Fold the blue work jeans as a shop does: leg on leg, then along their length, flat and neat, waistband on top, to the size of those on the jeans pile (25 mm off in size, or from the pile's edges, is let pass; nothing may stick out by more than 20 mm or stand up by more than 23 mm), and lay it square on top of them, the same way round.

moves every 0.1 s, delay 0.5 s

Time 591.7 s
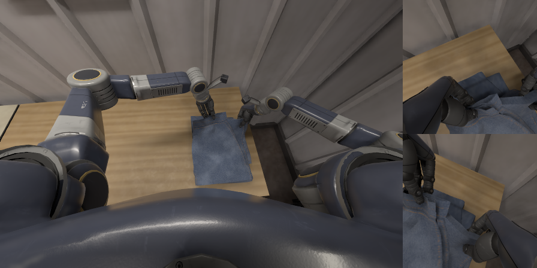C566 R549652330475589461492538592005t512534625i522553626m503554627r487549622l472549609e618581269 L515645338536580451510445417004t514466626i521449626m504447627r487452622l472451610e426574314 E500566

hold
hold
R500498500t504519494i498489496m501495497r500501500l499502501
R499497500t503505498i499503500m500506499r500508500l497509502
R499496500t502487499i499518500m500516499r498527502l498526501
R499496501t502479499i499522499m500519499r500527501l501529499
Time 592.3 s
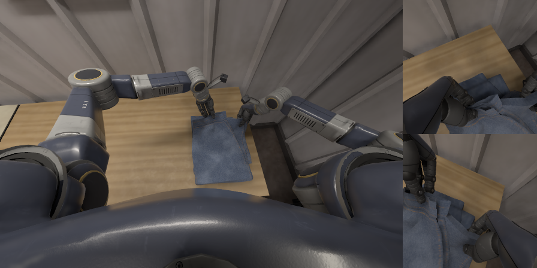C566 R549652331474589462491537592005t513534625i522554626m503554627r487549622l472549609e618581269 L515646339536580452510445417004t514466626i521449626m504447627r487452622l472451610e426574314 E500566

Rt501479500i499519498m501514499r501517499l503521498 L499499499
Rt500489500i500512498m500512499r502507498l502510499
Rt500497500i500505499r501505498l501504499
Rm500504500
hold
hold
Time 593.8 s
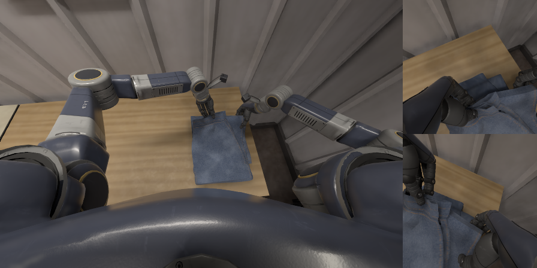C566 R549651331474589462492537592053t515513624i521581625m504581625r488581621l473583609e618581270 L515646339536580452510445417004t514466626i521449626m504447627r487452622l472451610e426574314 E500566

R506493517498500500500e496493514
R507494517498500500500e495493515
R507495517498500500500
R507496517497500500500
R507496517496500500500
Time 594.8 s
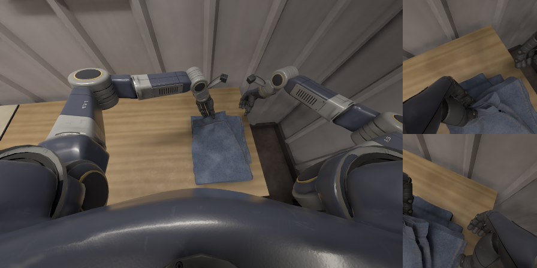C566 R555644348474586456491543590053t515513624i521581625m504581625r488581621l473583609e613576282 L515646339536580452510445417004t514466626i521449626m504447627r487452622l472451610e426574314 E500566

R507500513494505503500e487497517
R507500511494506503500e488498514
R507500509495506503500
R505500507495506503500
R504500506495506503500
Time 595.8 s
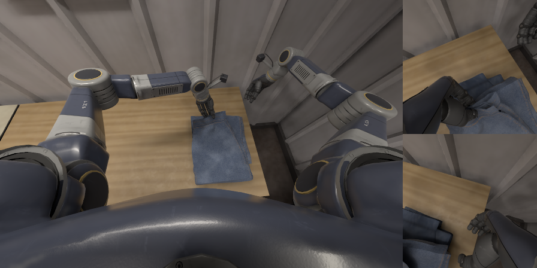C566 R564644364460572443498561579053t515513624i521581625m504581625r488581621l473583609e602576296 L515645339536580452510445417004t514466626i521449626m504447627r487452622l472451610e426574314 E500566

hold
L498500501
L497502503499500500500
L496504505
L496505506499500500500
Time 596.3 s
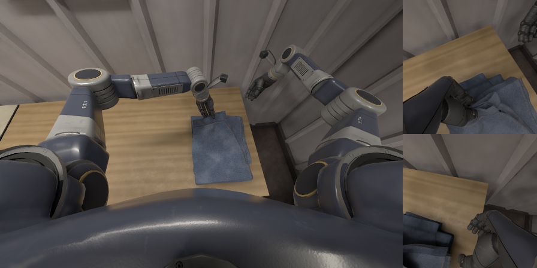C566 R565644365456569442500564576053t515513624i521581625m504581625r488581621l473583609e600576298 L515645339536580452510445417004t514466626i521449626m504447627r487452622l472451610e426574314 E500566

L495507508498500499500
L494507508497500499500
L494507508497500500500
L495508508497500500500
L495508509497500499500
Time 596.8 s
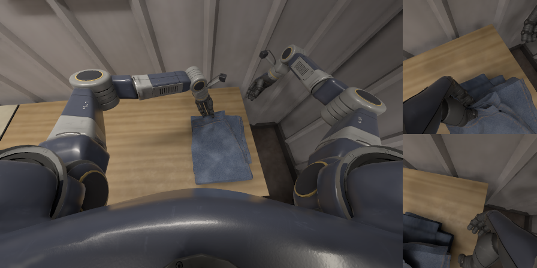C566 R565644365456569442500564577053t515513624i521581625m504581625r488581621l473583609e600576298 L513647341536579450510444418004t514466626i521449626m504447627r487452622l472451610e426575313 E500566

L495508509497500499500
L495509508497500500500
L496509507496500500500e510503501
L496508506497500500500e509502501
L496506505498500499500
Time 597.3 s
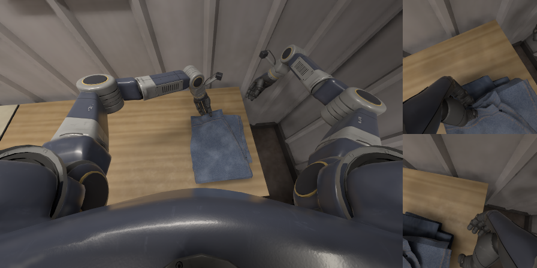C566 R565644365456569442500564577053t515513624i521581625m504581625r488581621l473583609e600576298 L511652346537575445509438422004t514466626i521449626m504447627r487452622l472451610e428579313 E500566

L497505503498500499500
L497503502498500500500
L498501501
hold
hold
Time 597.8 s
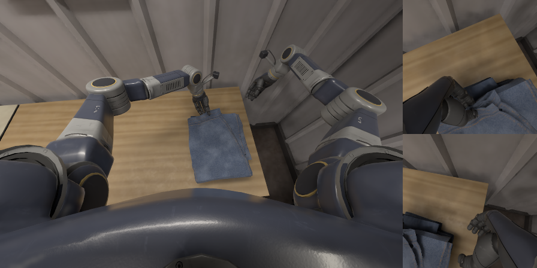C566 R565644365456569442500564577053t515513624i521581625m504581625r488581621l473583609e600576298 L510657350537571440509433426004t514466626i521449626m504447627r487452622l472451610e432581313 E500566

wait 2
L499498498499500500500t502477492i499511496m500508496r500500499l500499500
L499497497498500500500t502487496i500502499m500500498r500493500l500495500
L499496497498500499500t501501498i500489501m500490499r500487501l499486501
L499496497497500499500t501508499i500485501m501488499r500485500l500480500
L499496497497500500500t501509499i500483499m501487499r501491499
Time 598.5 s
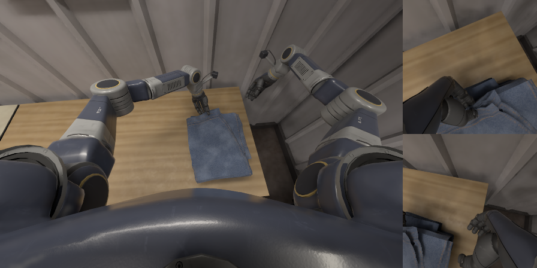C566 R565644365456569442500564577053t515513624i521581625m504581625r488581621l473583609e600576298 L509658351537570439509432427004t514466626i521449626m504447627r487452622l472451610e434582313 E500566

L500496497498500500500i500493497m500493500r500492499
L500496497498499500500i500495498r500494500
L500496497497499500500i500499500
L499495498497500499500
L499495498
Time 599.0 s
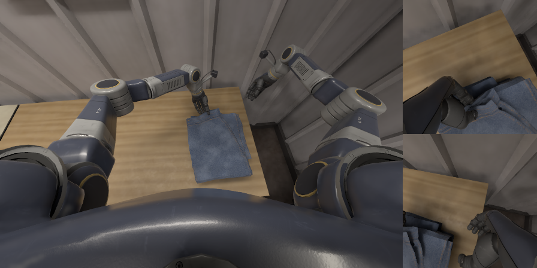C566 R565644365456569442500564577053t515513624i521581625m504581625r488581621l473583609e600576298 L509657350538567436508429430018t515470625i521438628m504437626r487438622l472434610e435582313 E500566

L499497498499500500500t500499500
hold
hold
hold
hold
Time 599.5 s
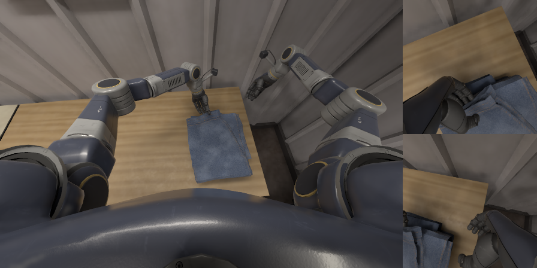C566 R565644365456569442500564577053t515513624i521581625m504581625r488581621l473583609e600576298 L510655349538564433508426434029t515475624i521432626m504431626r487431622l473430610e435581313 E500566

L500500498501500500500
L500501498502500500500
L500502498503500500500
L500502497504500500500
L500501496506500501500
L500501496506500501500
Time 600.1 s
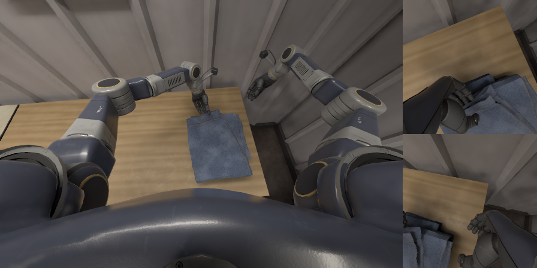C566 R565644365456569442500564577053t515513624i521581625m504581625r488581621l473583609e600576298 L510654349538564433509425434028t515474624i521432626m504431626r487431622l473430610e435581313 E500566

L500501495506500500500
L500500494506500500500e494496500
L500500493506500501500
L500500493506500501500
L501500493505500501500
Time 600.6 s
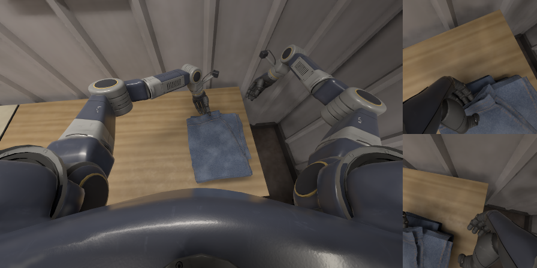C566 R565644365456569442500564577053t515513624i521581625m504581625r488581621l473583609e600576298 L510656348537570439509432428028t515474624i521432626m504431626r487431622l473429610e432581313 E500566

L501499493504500500500
L500499494503500500500
L499499495503500500500
hold
hold
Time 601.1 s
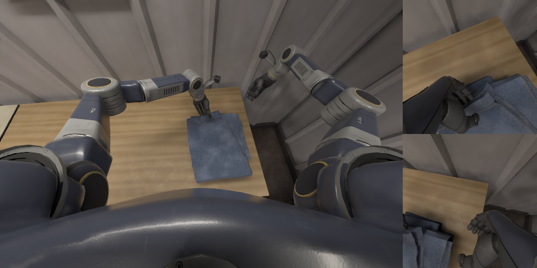C566 R565644365456569442500564577053t515513624i521581625m504581625r488581621l473583609e600576298 L511657345536577448510441420028t515474624i521432626m504431626r487431622l473429610e429580312 E500566

L500500499
hold
hold
hold
L499499499499500500500t500495500i500506500m500506500r500505500l500505500
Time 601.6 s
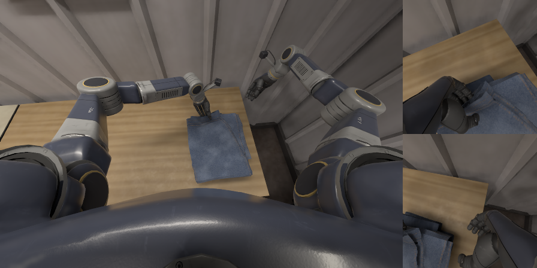C566 R565644365456569442500564577053t515513624i521581625m504581625r488581621l473583609e600576298 L511657344536579450510443418028t515474624i521432626m504431626r487431622l473429610e427579312 E500566

L499500500498500500500
L499500501498500500500i500506500m500506500r500505500l500506500
L499500501498500500500t500496500i500506500m500506500r500505500l500506500
L499499501i500506500m500506500r500505500l500506500
L499499501499500500500t499496500i500507499m500506499r500505500l500506500
L499500501498500500500t499496500i500507499m500506499r500505500l500506500
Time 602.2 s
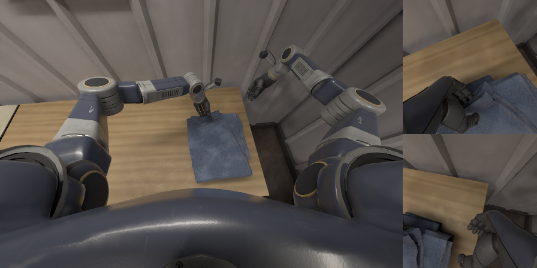C566 R565644365456569442500564577053t515513624i521581625m504581625r488581621l473583609e600576298 L511657344536578449510442419020t515471624i521436626m504436626r487435622l472433610e428580312 E500566

L499500501498500499500t500495500i500506500m500506500r500505500l500506500
L499500501498500499500t500494500i500505500m500505500r500506500l500506499
L499500500498500500500t500493499i500507498m500507499r500506500l500506499
L499500500t500496499i500506498r500507500l500505500
Lt501490497i499507498m501504498r500506499
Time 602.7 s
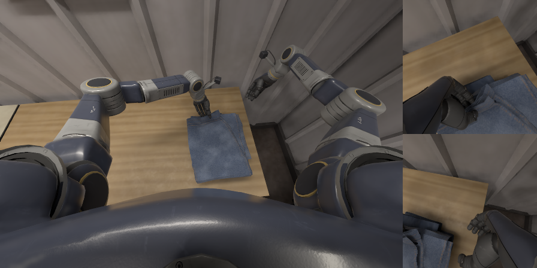C566 R565644365456569442500564577053t515513624i521581625m504581625r488581621l473583609e600576298 L511657346536576446510439421007t515467625i521445625m504444625r487442622l472442610e429580312 E500566

L499500500t501484495i499509497m501505497
L499501500t501481494i499510496m501505497
L499501500i499510496
L499500500
hold
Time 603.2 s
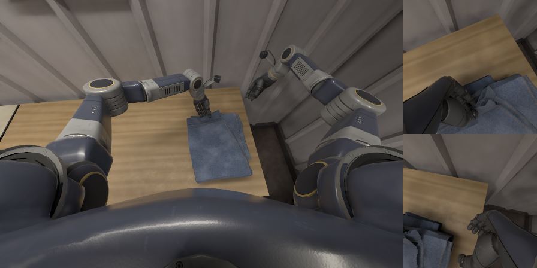C566 R565644365456569442500564577053t515513624i521581625m504581625r488581621l473583609e600576298 L511657346537574444510437423005t515467626i521447626m503448627r487451622l472451609e430581312 E500566

hold
hold
hold
hold
hold
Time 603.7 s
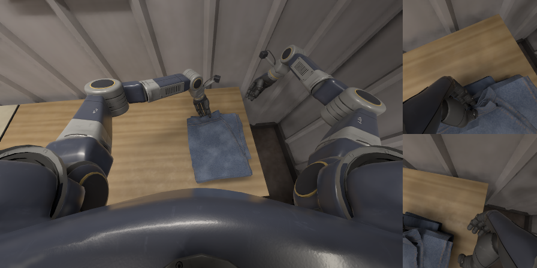C566 R565644365456569442500564577053t515513624i521581625m504581625r488581621l473583609e600576298 L511658347537574444510437423004t515466625i521448626m504447627r487452622l472451609e431581312 E500566

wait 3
L499498500499500500500
L500496501498500500500
L500495501497500499500
L500494502495500499500
L500492503494500499500
L500491503494500499500
L500491503495500499500
L500492502495500499500
L500494501496500499500
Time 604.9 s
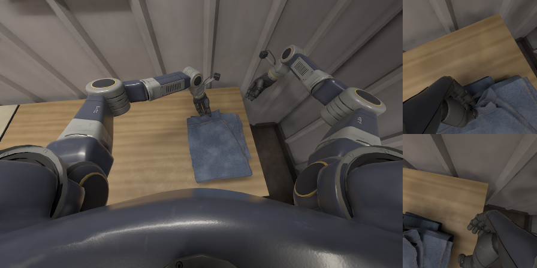C566 R565644365456569442500564577053t515513624i521581625m504581625r488581621l473583609e600576298 L511656348537571440509433426004t515466625i521448626m504447627r487452622l472451609e432581313 E500566

L500496501497500500500
hold
L499498499
hold
hold
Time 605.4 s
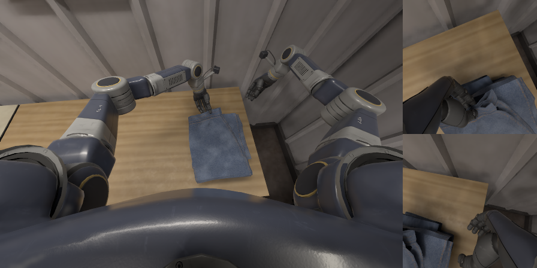C566 R565644365456569442500564577053t515513624i521581625m504581625r488581621l473583609e600576298 L512652350538564433508426434004t515466625i521448626m504447626r487452622l472451609e436580314 E500566

hold
hold
L499498499
L500496499
L500494499
L500492498499500499500
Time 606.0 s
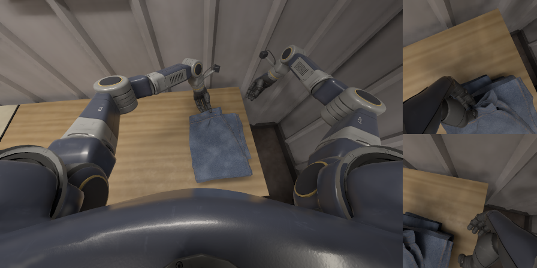C566 R565644365456569442500564577053t515513624i521581625m504581625r488581621l473583609e600576298 L512651350538563432508425434004t515466625i521448626m504447626r487452622l472451609e437580314 E500566

L500491498e502494503
L501491498499500500500
L502491498499500500500
L504492498498500499500
L505493499
L506494499499501500500
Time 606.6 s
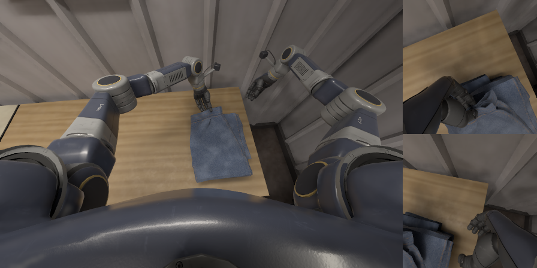C566 R565644365456569442500564577053t515513624i521581625m504581625r488581621l473583609e600576298 L512648350538562432508424435004t515466625i521448626m504447626r487452622l472451609e437578315 E500566

L506495498499502500500
L506497499499502500500
L505498499499502500500
L503498499
hold
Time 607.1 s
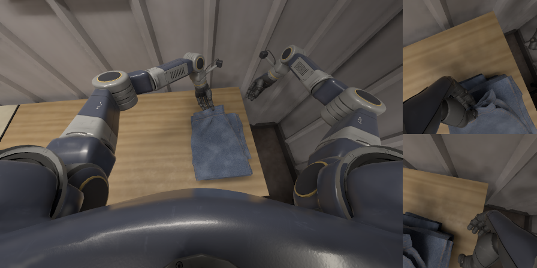C566 R565644365456569442500564577053t515513624i521581625m504581625r488581621l473583609e600576298 L515645349538560430507423437004t515466625i521448626m504447626r487452622l472451609e439577315 E500566

hold
hold
hold
hold
hold
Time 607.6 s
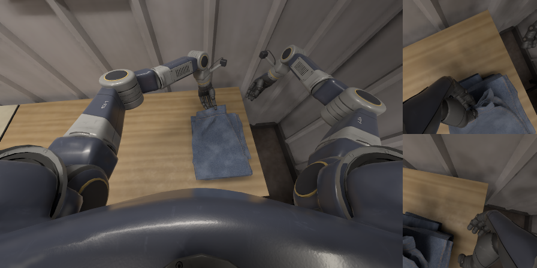C566 R565644365456569442500564577053t515513624i521581625m504581625r488581621l473583609e600576298 L518644349536559428505422438004t515466625i521448626m504448626r487452622l472451609e443576316 E500566

hold
L499501500
L498503500
L498505500
L498507501
L498508501
L498509501
L498510501
L498510501
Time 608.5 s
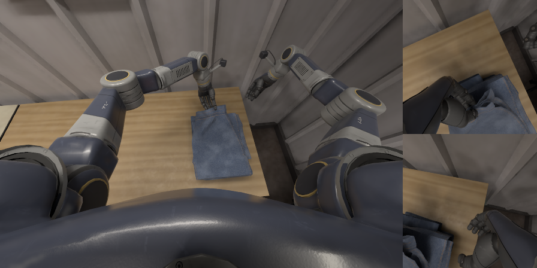C566 R565644365456569442500564577053t515513624i521581625m504581625r488581621l473583609e600576298 L517646350536559428505422438004t515466625i521448626m504448626r487452622l472451609e444577316 E500566

L498510501501499500500
L498510501
L498510501500499500500
L498509501
L498509501
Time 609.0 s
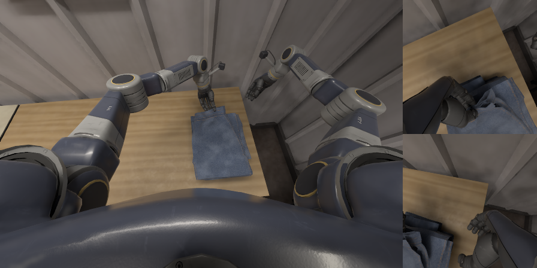C566 R565644365456569442500564577053t515513624i521581625m504581625r488581621l473583609e600576298 L517651351536559428505422438004t515466625i521448626m504448626r487452622l472451609e447580315 E500566

L498510501
L498509501
L498507501
L498505501
L499504500
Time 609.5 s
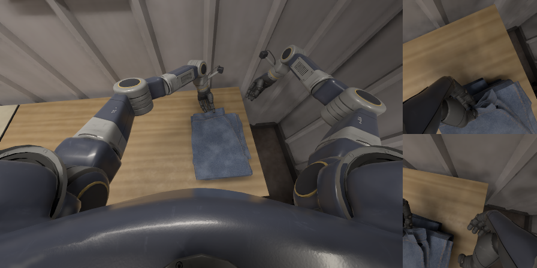C566 R565644365456569442500564577053t515513624i521581625m504581625r488581621l473583609e600576298 L516657353537559429506422438004t515466625i521448626m504447626r487453621l472451609e450582314 E500566

hold
hold
hold
hold
hold
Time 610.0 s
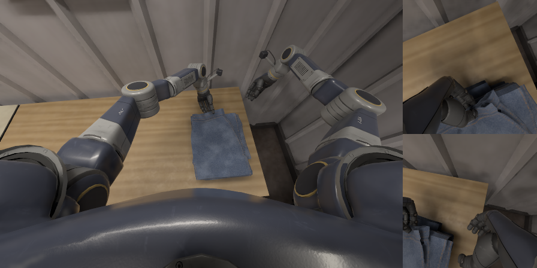C566 R565644365456569442500564577053t515513624i521581625m504581625r488581621l473583609e599576298 L516661354537559429506422438004t515466625i521448626m504447626r487453621l472451609e455584313 E500566

hold
hold
L498498497
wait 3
L499498498501500500500t501484495i499508497m500504497r500498501l500498500
L499498498502500500500t501493497i500500499m500497498r500492501l499492501
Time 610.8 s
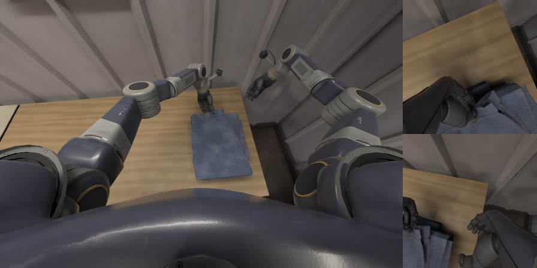C566 R565644365456569442500564577053t515513624i521581625m504581625r488581621l473583609e599576298 L516661354537560429506422438004t515466625i521448626m504447626r487453621l472451609e454584313 E500566

L499498498t500503499i500491500m500489500r500485501l499485501
L499498497502500500500t500507499i500487500m501489499r500484500l500486500
L499498497503500500500t500508500i500488499m501491500
Lt500505500i500494499m500496500l501494499
L499498497502499500500t500501500i500499499e496496503
Li500501500e496496502
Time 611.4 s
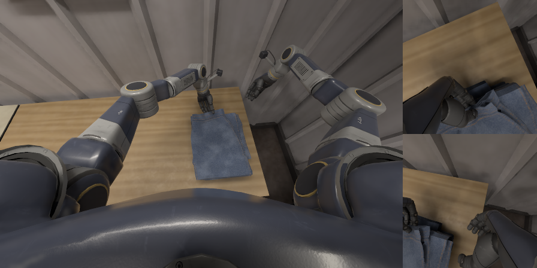C566 R565644365456569442500564577053t515513624i521581625m504581625r488581621l473583609e599576298 L516661354537561430506423437008t515466624i521444626m504442626r487445622l471443610e453584313 E500566

L499498498502500500500
L500498497502500500500
hold
hold
hold
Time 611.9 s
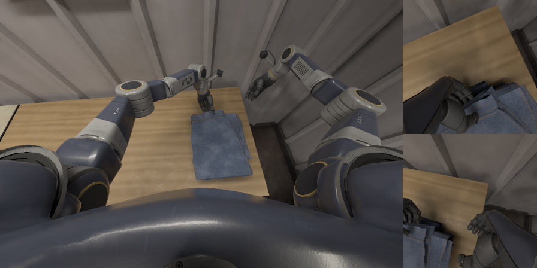C566 R565644365456569442500564577053t515513624i521581625m504581625r488581621l473583609e600576298 L516661353537564433507426434024t515472624i521434625m504434626r487434622l473432609e448583314 E500566

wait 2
L498499500501500500500
L498500503
L498500505502501500500
L498499506502501500500
L498498508503500500500
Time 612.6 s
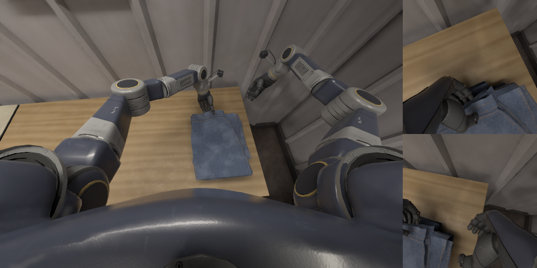C566 R565644365456569442500564577053t515513624i521581625m504581625r488581621l473583609e600576298 L516660353537565434507427432024t515472624i521434625m504434626r487434622l473432609e447583314 E500566

L498498508503500501500
L498498509503500501500
L498497509503500500500
L498496507503500500500
L498496506503500500500
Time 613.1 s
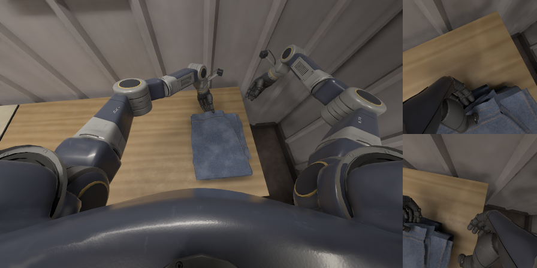C566 R565644365456569442500564577053t515513624i521581625m504581625r488581621l473583609e600576298 L516661357537567436507429430024t515472624i521434625m504434626r487434622l473432609e449582314 E500566

L498497505503500500500
L498497503
hold
hold
L499499498
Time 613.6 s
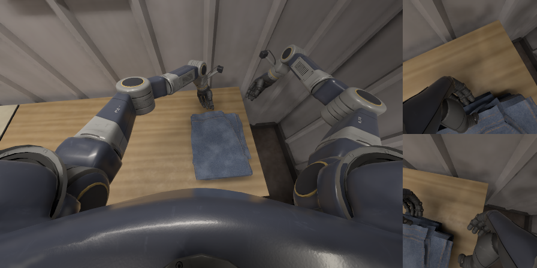C566 R565644365456569442500564577053t515513624i521581625m504581625r488581621l473583609e600576298 L515660362536571439507433426024t515472624i521434625m504434626r487434622l473432609e451581314 E500566

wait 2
Rt505502501i500503501
Rt528516499i501517499m500512502r499504501l500501500
Rt549539487i503537492m500537499r499517501l497508498
Rt547559469i505547481m500557487r497538494l493521493
Rt519567457i505541476m500555476r496552480l490530485
Rt491553463i503523482r496541478l491527481
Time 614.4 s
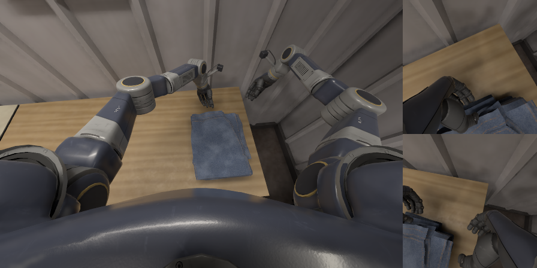C566 R565644365456569442500564577053t515513624i521581625m504581625r488581621l473583609e600576298 L515659364536572440507434425024t515472624i521434625m504434626r487434622l473432609e452581314 E500566

Rt484530479i501510490m500513488r498521484l495518484
Rt493510492i500504495m500504496r499508492l498508491
Rt494504498l499504496
R499499496501499500500l499501499 L499497498
R499499493503497501500m501501498 L499495498501500500500
